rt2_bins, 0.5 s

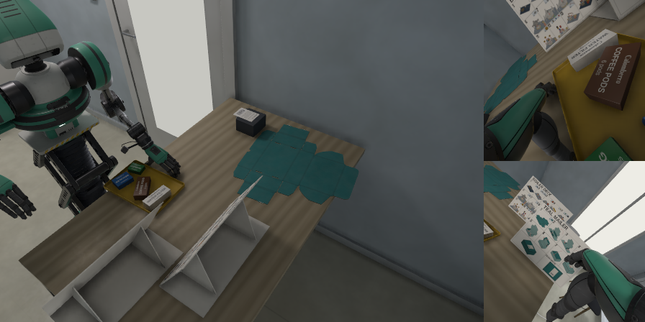R 428 -340 1136, 9 2 -100, 96 26 9, 96, tips 15 -12 123, 21 104 125, 4 107 125, -13 107 122, -27 102 104. L 375 196 816, 1 0 -100, -99 -16 -1, 96, tips 15 36 106, 21 -129 107, 5 -130 108, -13 -131 105, -31 -125 83. Base. Camera 1378 -418 1931, -47 56 -69, 77 63 -1

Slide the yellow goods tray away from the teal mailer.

0 128 128 128 128 128 128 1 128 128 128 128 128 128 128 128 128 128 128 128 128 128 128 125 117 128 128 128 128 0 128 128 128 128 127 128 127 128 128 128 128 128 128 128 128 128 128 128
